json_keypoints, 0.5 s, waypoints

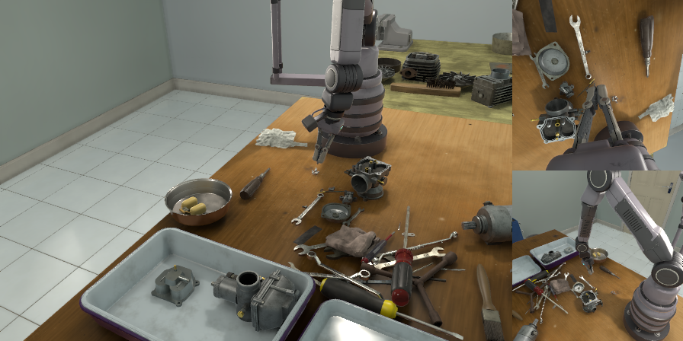R 335 -54 130, -10 -24 -97, -23 -94 25, 0. Camera 1263 57 628, -83 -24 -50, -25 97 -5
{"arm": {"points": [346.5, -26.0, 245.6, 337.0, -44.9, 127.1, 332.3, -64.0, 132.3]}}

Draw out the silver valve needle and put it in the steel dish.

{"arm": {"points": [396.0, -193.8, 238.2, 384.2, -189.4, 118.4, 375.3, -207.2, 120.3]}}
